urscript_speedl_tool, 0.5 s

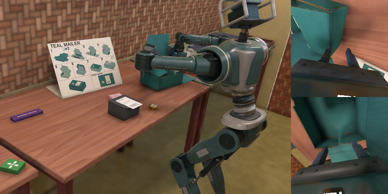R 269 637 1927, -2 100 -2, -73 0 69, 77. L 65 625 1739, -2 85 52, -71 35 -61, 43. Base. Camera 723, 4 41 91, 99 -10 0

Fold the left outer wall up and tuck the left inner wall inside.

speedl(in_tool([0.000, 0.000, -0.001, 0.00, 0.00, 0.00]), a=5) # right
rq_move(86) # right
speedl(in_tool([0.043, -0.044, 0.090, -0.64, -0.19, 0.16]), a=5) # left
rq_move(115) # left
set_base([0.000, 0.001, 0.003])
